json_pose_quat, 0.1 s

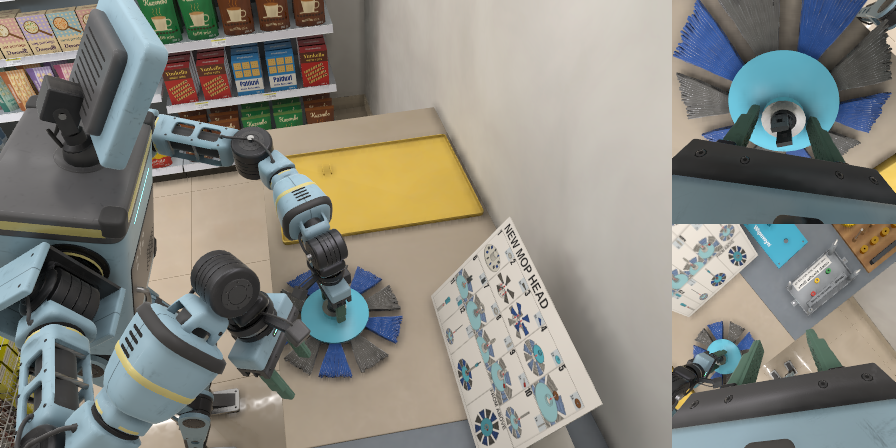R 437 -423 357, 32 -14 -94, -39 -92 0, 60. L 505 -105 55, 1 0 -100, -39 92 0, 66. Base. Camera 507 -802 1073, 2 69 -73, 100 -8 -5
{"right": {"position": [0.437, -0.423, 0.357], "rotation": [0.036, 0.965, -0.195, 0.172], "gripper": 0.060}, "left": {"position": [0.505, -0.105, 0.055], "rotation": [0.006, -0.200, 0.980, -0.001], "gripper": 0.066}, "base": [0.000, 0.000, 0.000]}

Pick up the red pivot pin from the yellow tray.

{"right": {"position": [0.437, -0.423, 0.356], "rotation": [0.037, 0.965, -0.195, 0.171]}, "left": {"position": [0.505, -0.105, 0.064], "rotation": [0.005, -0.200, 0.980, 0.000], "gripper": 0.071}}
